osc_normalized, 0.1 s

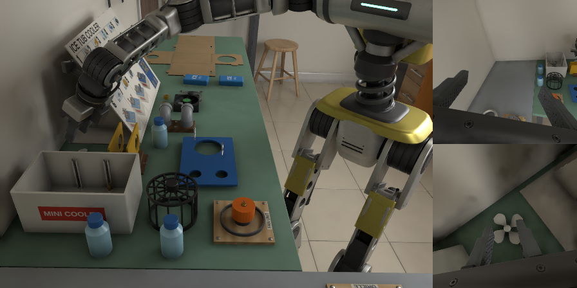R 583 -447 81, 18 -47 -86, -93 -36 0, 36. L 324 273 480, 86 -41 -29, -50 -75 -43, 110. Base. Camera 882 278 518, -62 -57 -54, -69 72 4

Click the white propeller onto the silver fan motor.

[0.002, -0.009, -0.051, 0.012, 0.006, 0.015, 0.35, 0.000, 0.000, 0.000, 0.000, 0.000, 0.000, -1.00, 0.000, 0.000, 0.000]
